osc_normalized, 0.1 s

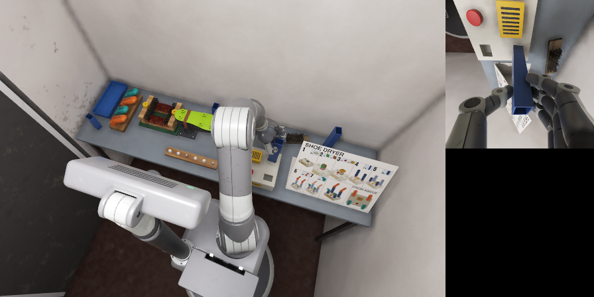R 535 -17 241, 13 -47 -87, 99 11 9, 26, tips 0 -23 174, 30 20 177, 0 26 178, -30 24 178. Base. Camera -91 -16 1368, 41 18 -90, 38 -92 -1

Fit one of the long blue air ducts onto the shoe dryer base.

[0.000, 0.000, 0.000, 0.000, 0.000, 0.000, 0.84, 0.000, -0.075, 0.030, 0.000, 0.043, 0.012, 0.000, 0.063, 0.019, 0.000, 0.057, 0.019, 0.000, 0.000, 0.000]
